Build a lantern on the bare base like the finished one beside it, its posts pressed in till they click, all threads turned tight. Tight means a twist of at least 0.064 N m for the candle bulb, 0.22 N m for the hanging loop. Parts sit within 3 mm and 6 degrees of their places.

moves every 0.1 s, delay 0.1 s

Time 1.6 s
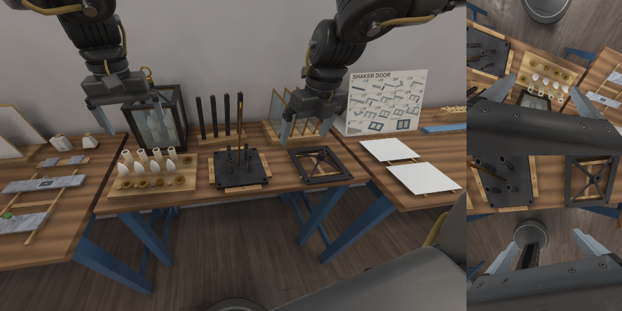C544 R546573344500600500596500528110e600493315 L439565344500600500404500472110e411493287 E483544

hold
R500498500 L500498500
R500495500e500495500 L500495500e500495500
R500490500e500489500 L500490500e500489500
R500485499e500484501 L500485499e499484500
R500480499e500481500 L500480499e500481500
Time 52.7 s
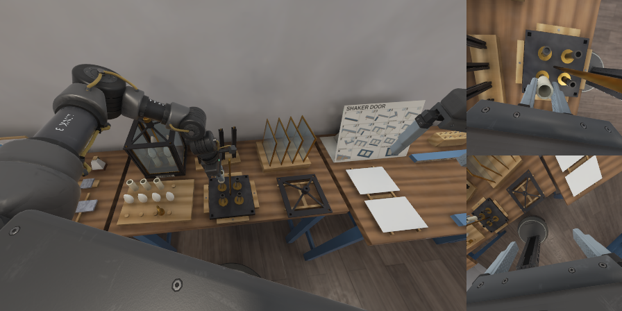C552 R597571306500600500597500475110e628491252 L487662349524597499498500400027e418561348 E514552

L499513500
L499527500
L500534500
L500532500
L500522500
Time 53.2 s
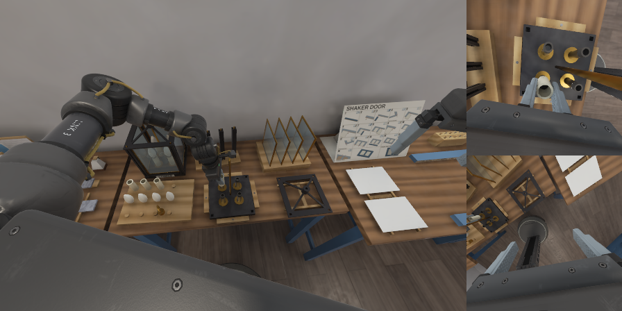C552 R597571306500600500597500475110e628491252 L487673349524597499499499400027e420570347 E514552

L500511500
L500503500
L500502500500500500515
hold
hold
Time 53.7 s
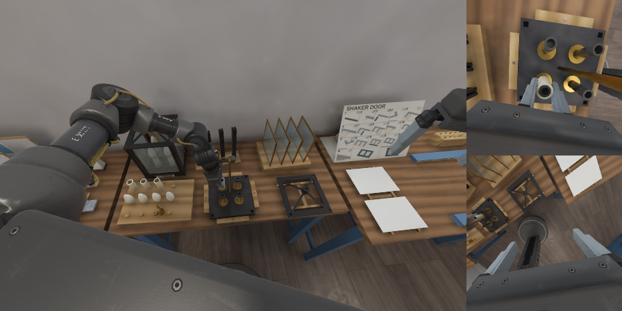C552 R597571306500600500597500475110e628491252 L487677350524597499499500400039e421572347 E514552

hold
hold
hold
L500482499
L496466499500499500500
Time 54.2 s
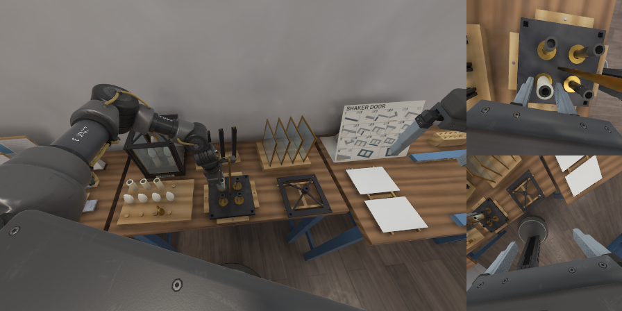C552 R597571306500600500597500475110e628491252 L487675349524597499498500400042e420570347 E514552

L476463499500496500500
L454470497500492500500e450475490
L439480496500489500500e440479483
L432487495500487500500
L430493495500485500500
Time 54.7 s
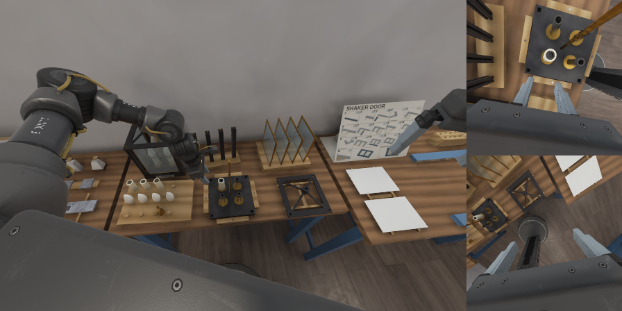C552 R597571306500600500597500475110e628490252 L467661349524597503511500401042e402560343 E514552

L431495496500484500500
L432497497500485500500
L432497498500485500500e448492456
L434499500499486500500e454495455
L438502504500488500500e464503458
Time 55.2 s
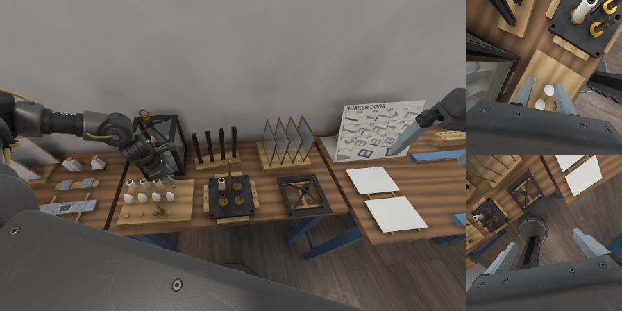C552 R597571306500600500597500475110e628491252 L428660347523597510540500408042e366557319 E514552

L452511510500491501500
L468519515500494501500
L486523513500497500500
L497522506
L500514501
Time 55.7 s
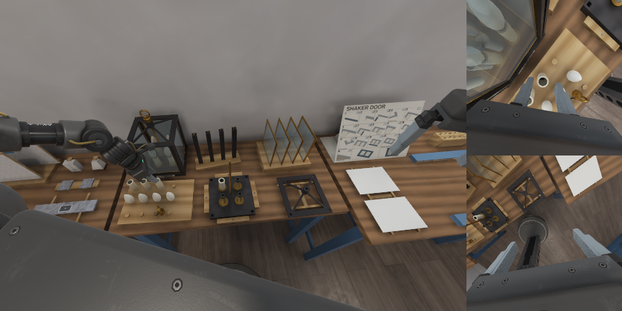C552 R597571306500600500597500475110e628491252 L413668352522597512549500413042e362561313 E514552

L500505499
hold
hold
hold
L501519500
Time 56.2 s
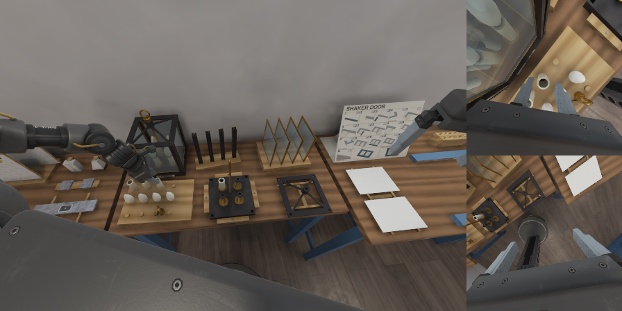C552 R597571306500600500597500475110e629491252 L413670352521597512549500413042e362562314 E514552

L500536499
L499532498
L499514500
L500504500
hold
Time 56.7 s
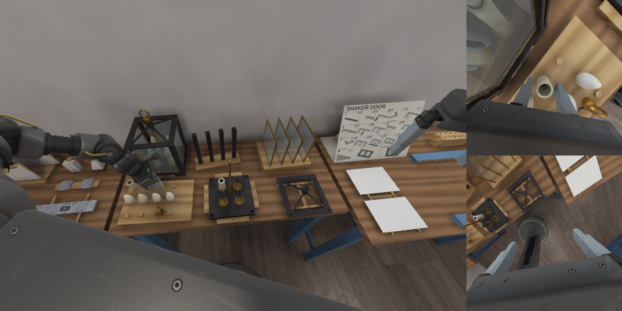C552 R597571306500600500597500475110e629491252 L413681352522597512549500413042e366568316 E514552

hold
L500500500500500500483
L500500500
hold
hold
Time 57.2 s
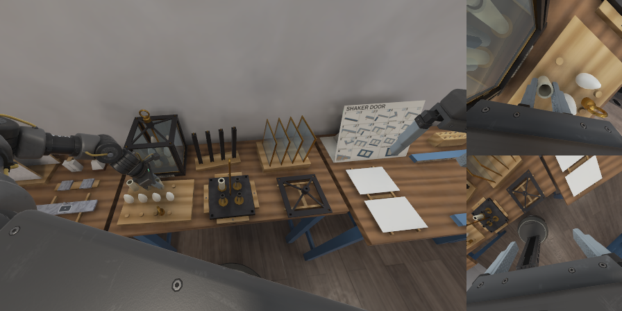C552 R597571306500600500597500475110e628491252 L413681352522597512549500413027e366568316 E514552

hold
hold
L500490500
L503480498
L519472491500504500500
L536470483500509500500
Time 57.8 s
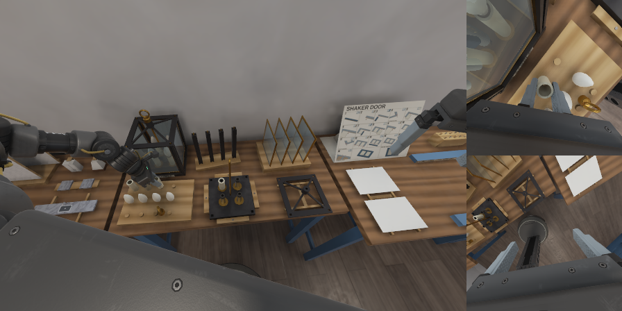C552 R597571306500600500597500475110e628491252 L414676351521597512548500412027e364566315 E514552

L552473489500514500500e519490523
L563477498500517500500
L568480502500519500500
L568481499499520500500
L566480489499521500500
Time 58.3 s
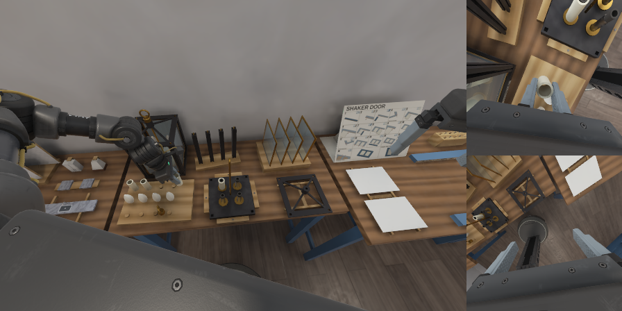C552 R597571306500600500597500475110e628491252 L447662347524597505518500402027e380561330 E514552

L562480477500521500500e549492532
L557480467500520500500e549491528
L554482462500519500500e552492525
L552486467500516499500e551495521
L549492476499514499500e551498517
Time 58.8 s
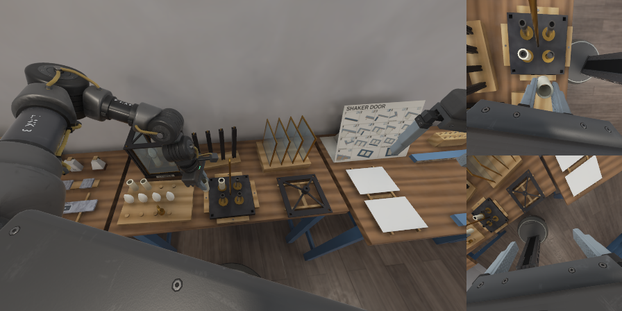C552 R597571306500600500597500475110e628491252 L477652332524597496483501401027e406557345 E514552

L537505493499510500500
L524516507500506500500
L510519509500503499500
L502515504
L498510500
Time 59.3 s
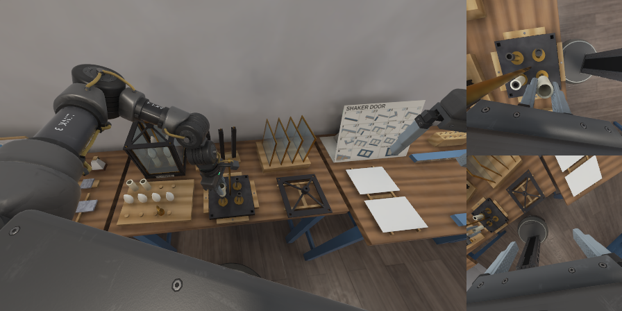C552 R597571306500600500597500475110e628491252 L488658331524597493473500404027e418562347 E514552

L499505499
hold
L501500500
hold
hold
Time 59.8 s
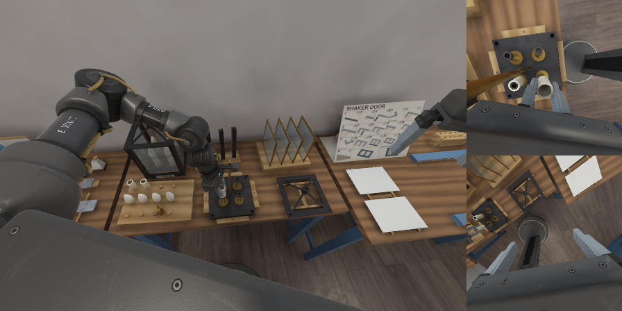C552 R597571306500600500597500475110e628491252 L488660331524597493473500404027e418563348 E514552

hold
L499502500
L500504500500500501500
L500505500
L500505500
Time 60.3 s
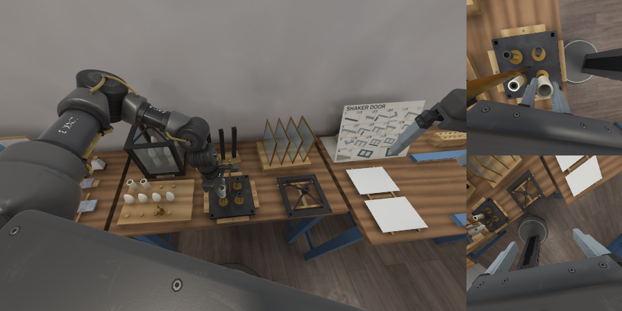C552 R597571306500600500597500475110e628491252 L488661332524597493473500404027e419563348 E514552

hold
hold
L500500500
hold
hold
L500513500
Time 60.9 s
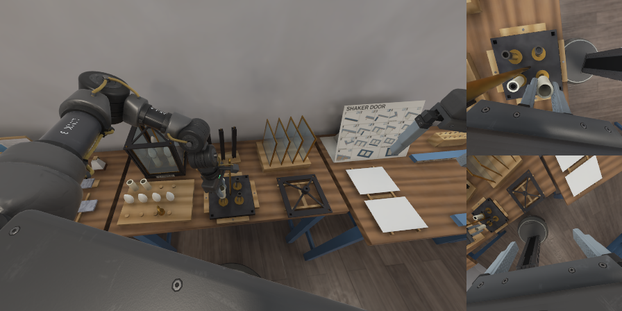C552 R597571306500600500597500475110e628491252 L488662332524597493473500404027e419565348 E514552

L500527500
L499534500
L499534500500500500497
L500523500
L500511500
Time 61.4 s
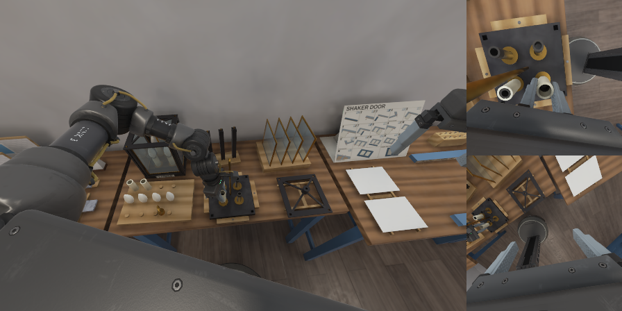C552 R597571306500600500597500475110e628491252 L488674331523597493473499404027e420574346 E514552

L500503500
L500501500501500500515
hold
hold
hold
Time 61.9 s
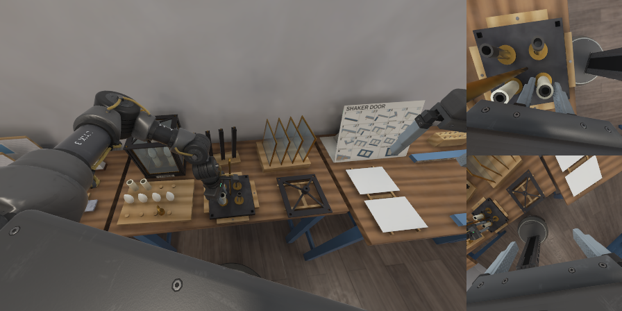C552 R597571306500600500597500475110e628491252 L488677332524597494473500404042e421576346 E514552

hold
hold
L500483500e500485504
L497467499500499500500
L482463493500497499500
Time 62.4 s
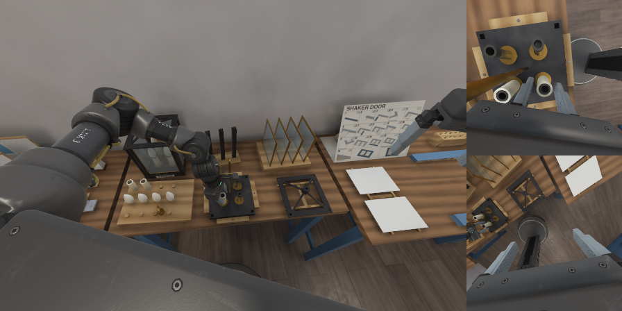C552 R597571306500600500597500475110e628491252 L488670331524597494473500404042e420570347 E514552

L464471487499494499500
L448481493499491498500
L439489503499489497500
L437495509499487496500
L437497513499486496500e430491458
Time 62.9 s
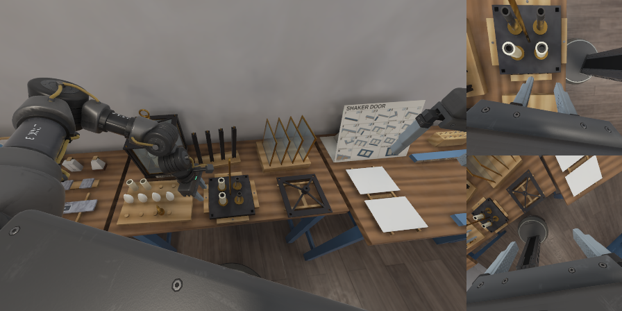C552 R597571306500600500597500475110e629491252 L463661331529596497490500401042e389564336 E514552

L438497514500486497500e438490455
L440497514500486497500e446490453
L440497515500485496500
L438497516501485496500
L437498517501486497500
